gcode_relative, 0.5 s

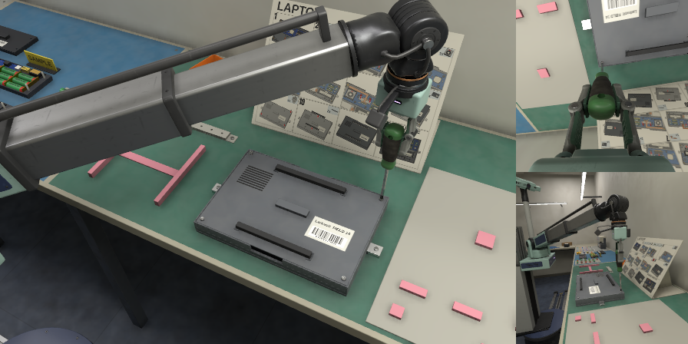R 592 -739 199, 0 0 -100, 13 99 0, 31. Base. Camera -59 -847 820, 58 35 -74, 46 -88 -6

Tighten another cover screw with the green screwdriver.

G91 G1 X0.7 Y1.8 Z0.0 A0.0 B-0.3 C-43.4 S21.6
